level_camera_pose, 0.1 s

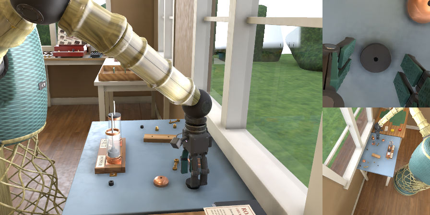R 105 469 803, 0 100 0, -29 0 96, 70. Base. Camera 1310, 0 30 95, 100 -1 0
R526617451500600500471500596070 B500500500

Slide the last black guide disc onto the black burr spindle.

R526620451500600500471500596070
